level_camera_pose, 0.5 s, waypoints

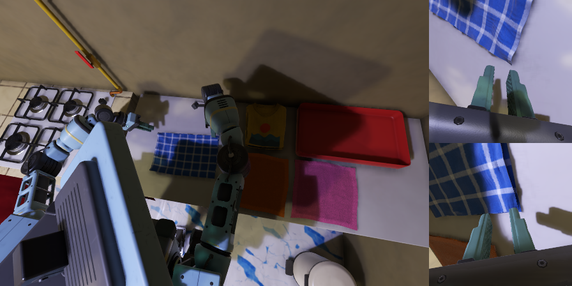R -91 840 372, -5 92 -39, 15 40 91, 24. L -410 842 409, 66 75 -2, -75 66 1, 18. Base. Camera 898, -10 93 35, 99 11 0
R477710343495592461515540591024 L397710352566575498425566501018 B500500500

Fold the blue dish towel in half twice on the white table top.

R475702341497597475515525595024 L393703351557582507418557490018
